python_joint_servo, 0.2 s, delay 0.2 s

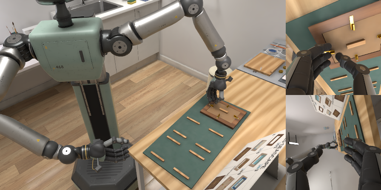R joints 76 12 -125 86 27 23 -104, 437 237 139, -17 98 -10, 0 -11 -99, 49, tips 0 -34 145, 23 33 147, 0 33 147, -23 33 147. L joints -1 120 -93 93 11 31 -65, 87 732 65, 10 -6 -99, 93 37 7, 9, tips 0 14 145, 23 -13 147, 0 -12 147, -23 -13 147. Torso joints 738. Base. Camera 1032 339 904, -78 -1 -63, 3 100 -6
right.servo_j([1.335, 0.207, -2.178, 1.508, 0.469, 0.403, -1.808])
right.gripper.move(0.049)
right.move_thumb(0.000, -0.034, 0.145)
right.move_index(0.023, 0.033, 0.147)
right.move_middle(0.000, 0.033, 0.147)
right.move_ring(-0.023, 0.033, 0.147)
left.servo_j([-0.017, 2.097, -1.627, 1.618, 0.199, 0.537, -1.131])
left.gripper.move(0.009)
left.move_thumb(0.000, 0.014, 0.145)
left.move_index(0.023, -0.013, 0.147)
left.move_middle(0.000, -0.012, 0.147)
left.move_ring(-0.023, -0.013, 0.147)
torso.move(0.738)
base.move(0.000, 0.000, 0.000)

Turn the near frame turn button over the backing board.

right.servo_j([1.335, 0.208, -2.178, 1.509, 0.469, 0.402, -1.808])
right.gripper.move(0.050)
left.servo_j([-0.236, 2.105, -1.531, 1.629, 0.299, 0.559, -1.728])
left.move_thumb(0.000, 0.013, 0.145)
left.move_middle(0.000, -0.013, 0.147)
